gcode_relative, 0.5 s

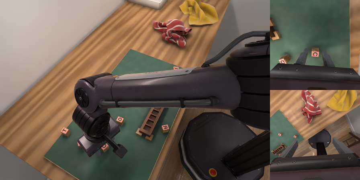R 438 70 342, 0 0 -100, 0 -100 0, 110. L 208 685 35, 0 0 -100, -20 98 0, 44. Base. Camera 5 696 604, 49 -31 -82, -53 -85 0

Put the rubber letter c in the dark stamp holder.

T2 G91 G1 X0.0 Y0.0 Z0.0 A0.0 B0.0 C0.0 S12.5
